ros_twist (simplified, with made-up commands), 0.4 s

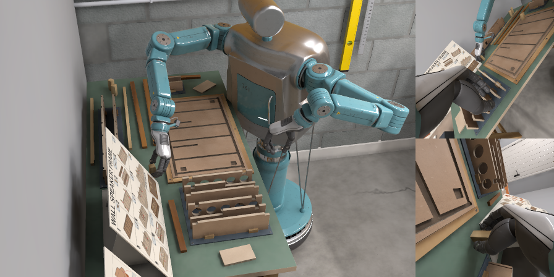R 670 -14 25, 43 -17 -88, 37 93 0, 32, tips 15 23 124, 21 70 125, 4 70 125. L 422 326 173, 0 0 -100, -64 76 0, 21, tips 15 -29 124, 21 -65 125, 4 -65 126. Base. Camera 1494 1064 1197, -56 -56 -61, -71 71 1

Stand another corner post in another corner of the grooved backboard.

right_twist: {linear: {x: 0.000, y: 0.000, z: 0.000}, angular: {x: 0.00, y: 0.00, z: 0.00}}
right_gripper: {position: 0.015}
right_thumb: {thumb_x: 0.000, thumb_y: 0.016, thumb_z: 0.000}
right_index: {index_x: 0.000, index_y: -0.021, index_z: 0.000}
right_middle: {middle_x: 0.000, middle_y: -0.021, middle_z: 0.000}
left_twist: {linear: {x: 0.000, y: 0.000, z: 0.000}, angular: {x: 0.00, y: 0.00, z: 0.00}}
left_gripper: {position: 0.021}
left_thumb: {thumb_x: 0.000, thumb_y: 0.000, thumb_z: 0.000}
left_index: {index_x: 0.000, index_y: 0.000, index_z: 0.000}
left_middle: {middle_x: 0.000, middle_y: 0.000, middle_z: 0.000}
cmd_vel: {linear: {x: 0.000, y: 0.000}, angular: {z: 0.000}}
